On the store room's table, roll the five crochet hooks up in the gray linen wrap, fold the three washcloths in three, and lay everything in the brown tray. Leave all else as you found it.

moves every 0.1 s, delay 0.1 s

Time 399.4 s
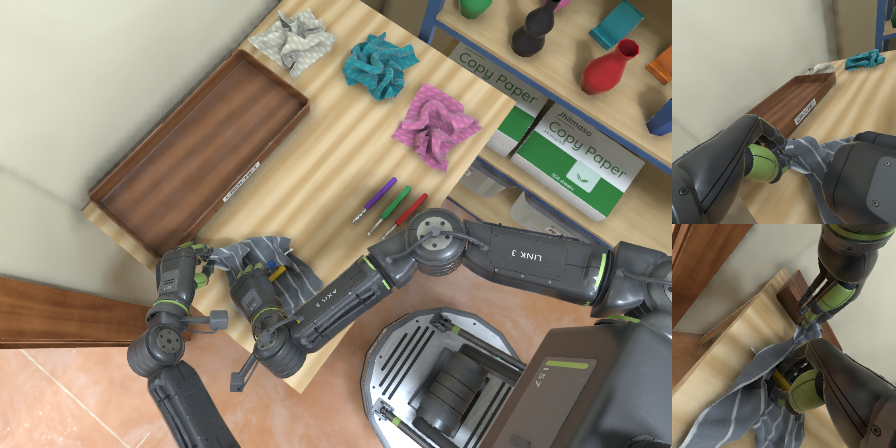C576 R465727276515595528425492566020t515529624i521565625m504565625r487565621l473566610e540671289 L441714290524591533527526407000t516456622i521443625m504446624r488448622l473446609e476681189

Rt501509498i500494499m500497499
Rt501508498
R503500500i500496499
Rt500503499i500496499m500498500r500499500l500499500
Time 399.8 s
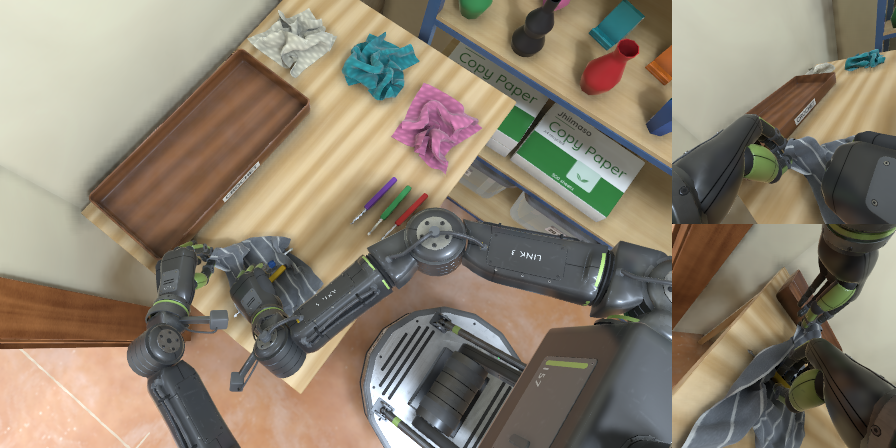C576 R465727277515595528425492566010t516537622i521562625m504562624r487559621l473561610e540671289 L441714290524591533527526407000t516456622i521443625m504446624r488448622l473446609e476681189

Rt500503499
Rr500499500
Rt500504499r500499500l500499500
Ri500496499
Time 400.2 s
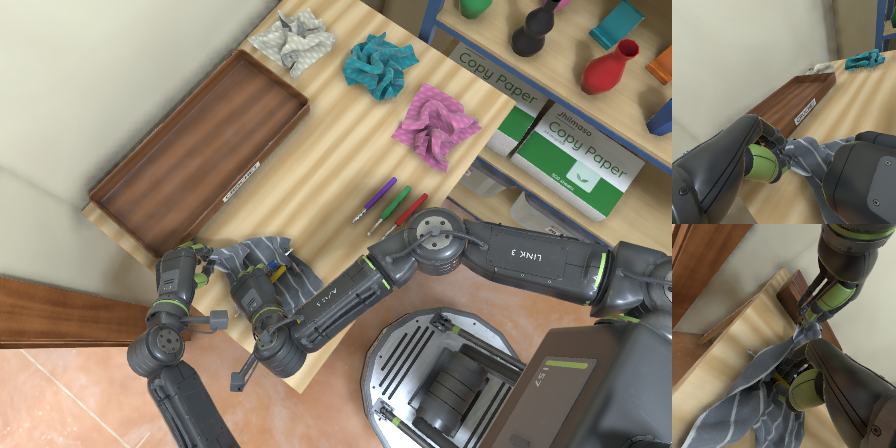C576 R465727277515595528425492566009t516537622i521561625m504561624r487558621l473560610e540671289 L441714290524591533527526407000t516456622i521443625m504446624r488448622l473446609e476681189

Rm500498500
hold
Rr500499500
Rl500499500
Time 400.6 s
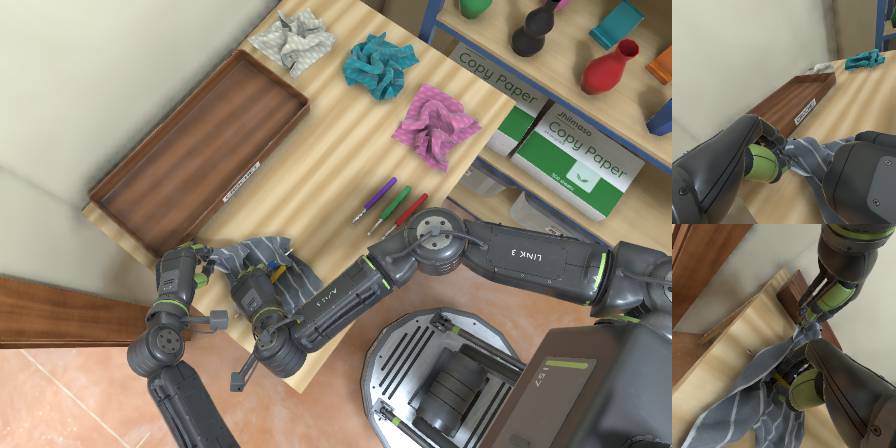C576 R465727277515595528425492566008t516537622i521561625m504561625r487557621l473559610e540671289 L441714290524591533527526407000t516456622i521443625m504446624r488448622l473446609e476681189

hold
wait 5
R502499500500500499500
R502496500501500498500i499496499
R502494500502500498500
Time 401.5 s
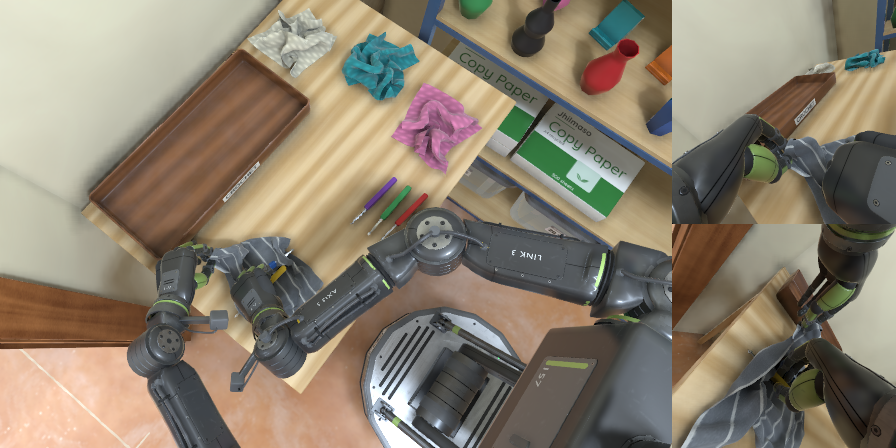C576 R465727277515595528425493566008t516537623i521561625m504561625r487556621l473558609e540671289 L441714290524591533527526407000t516456622i521443625m504446624r488448622l473446609e476681189

R502491501503500498500t500502500i500497499
R503490502503500497500
R503490503503501497500
R505491504r500499500l500499500
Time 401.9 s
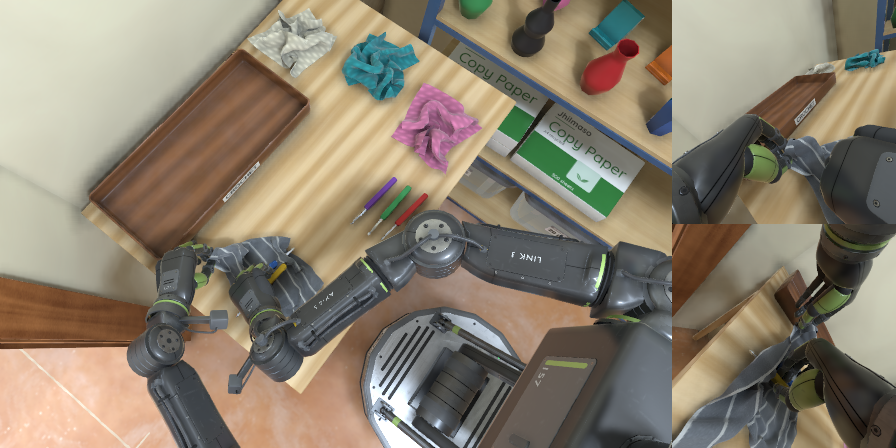C576 R465724277520593532425493565009t516536623i521560625m504560625r487556621l473558609e539669287 L441714290524591533527526407000t516456622i521443625m504446624r488448622l473446609e476681189

R507491506502500499500
R508492508
R509493509501500499500
R509494508
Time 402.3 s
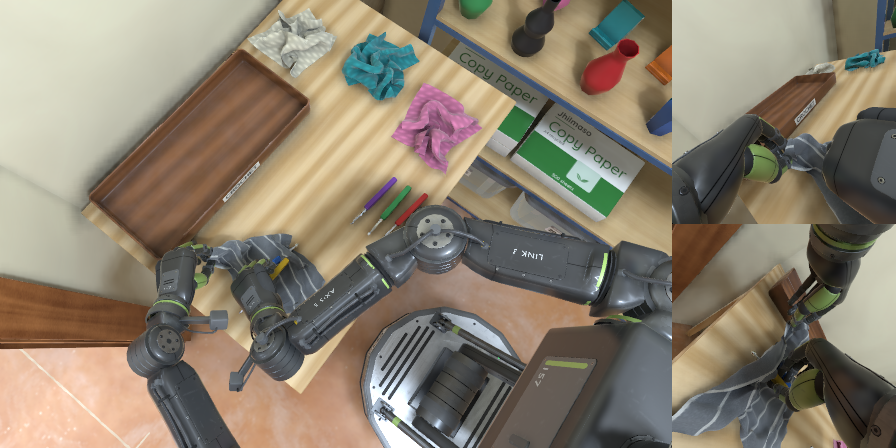C576 R467721279521591535425492565009t516536623i521560625m504560625r487556621l473557609e540668290 L441714290524591533527526407000t516456622i521443625m504446624r488448622l473446609e476681189

R509494508t500502500
R510494508t500501500i500498500
R510494509
R509494509t500502499r500499500
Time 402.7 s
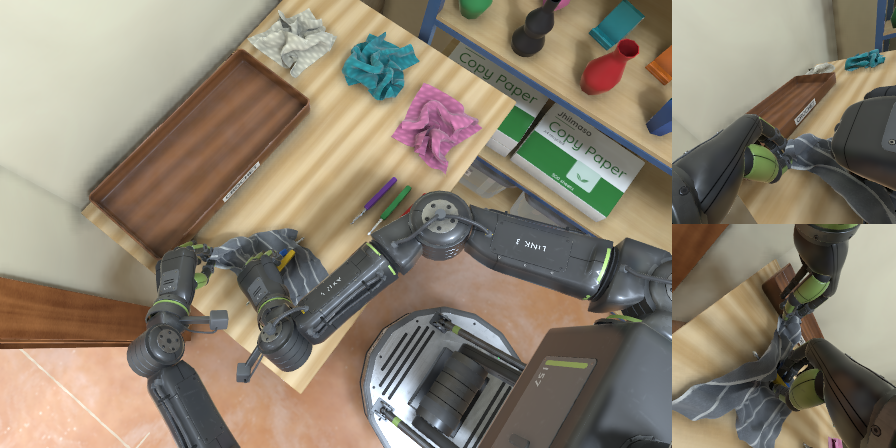C576 R471719283521591535425493565009t515536624i521560625m504560625r487556621l473557609e542667295 L441714290524591533527526407000t516456622i521443625m504446624r488448622l473446609e476681189

R509495509l500499500
R509495509m500499500
R508495508
R508495508499500501500t501502500
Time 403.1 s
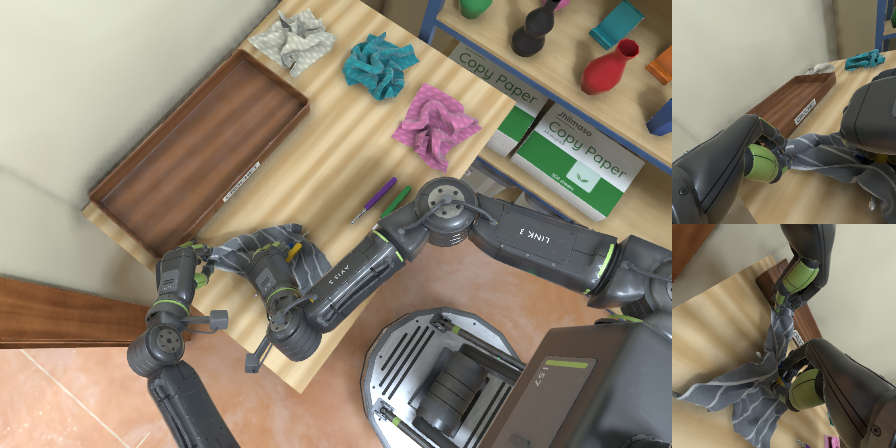C576 R475717287522591535425493565008t515536623i521560625m504559624r487555621l473557609e544667302 L441714290524591533527526407000t516456622i521443625m504446624r488448622l473446609e476681189

R508496507
R507497507
R507497506499500501500i499497499e504497508
R506497505e504496508
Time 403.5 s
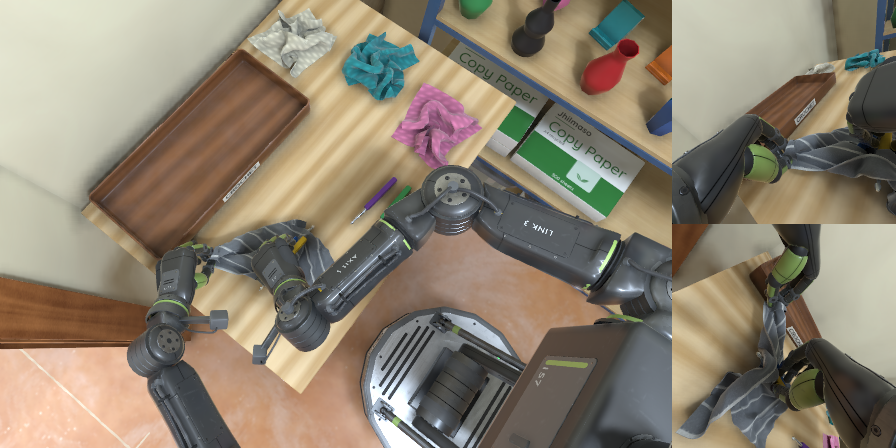C576 R477716290521592534425493565008t515536624i521560625m504559624r487555621l473556609e546667305 L441714290524591533527526407000t516456622i521443625m504446624r488448622l473446609e476681189

R505497504t501503499
hold
R502499501
hold
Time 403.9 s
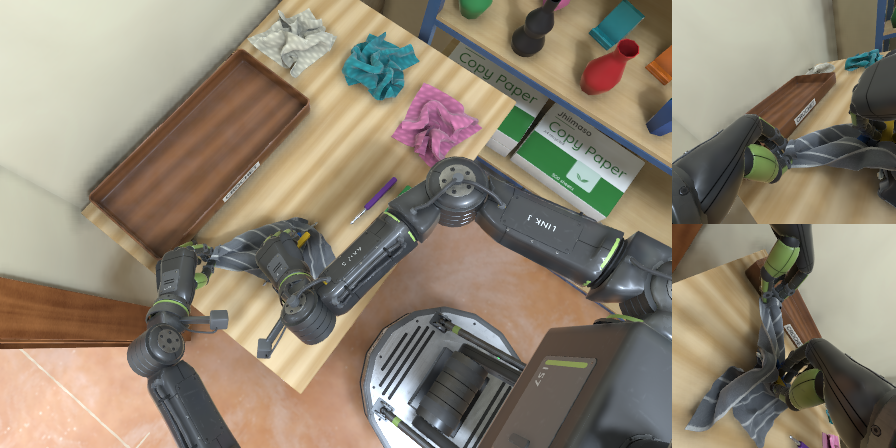C576 R478715291520592533425493565008t515536624i521560625m504559624r487555621l473556609e548666308 L441714290524591533527526407000t516456622i521443625m504446624r488448622l473446609e476681189

hold
hold
hold
hold
